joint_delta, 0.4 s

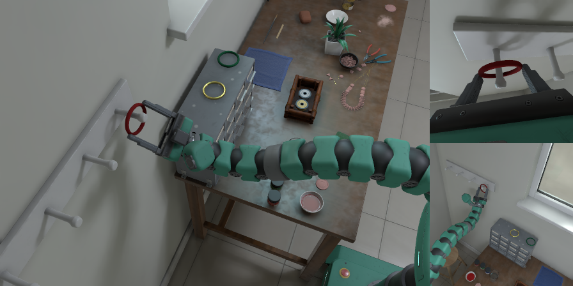R joints 3 22 -8 14 1 -25 -18, 919 154 1341, 74 22 64, 0 95 -33, 78. Torso joints 399. Camera 534 576 2069, 23 -50 -84, -92 -38 -2

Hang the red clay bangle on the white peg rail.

R501505500497497500498498
